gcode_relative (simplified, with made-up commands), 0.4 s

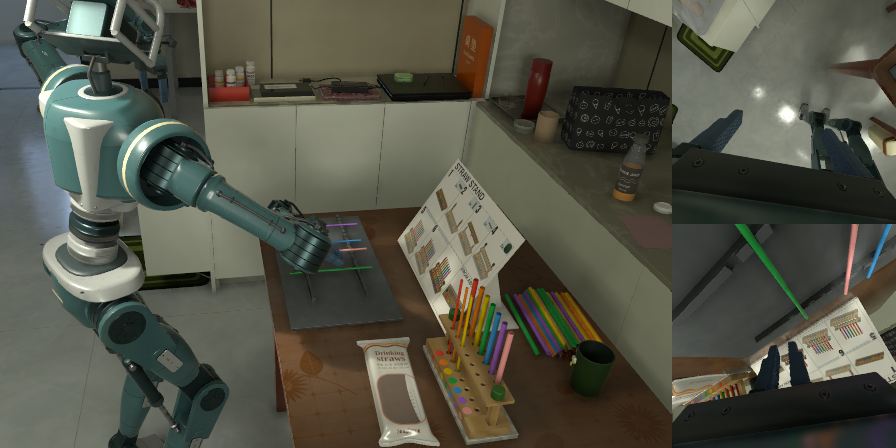R 456 -298 850, 63 -42 -65, 71 65 28, 14. L 353 441 1096, 0 0 -100, 0 -100 0, 110. Base. Camera -463 -1267 1766, 58 63 -52, 75 -66 4

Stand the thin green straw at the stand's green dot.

T1 G91 G1 X7.8 Y43.1 Z-23.4 A-11.8 B8.8 C13.5 S13.7
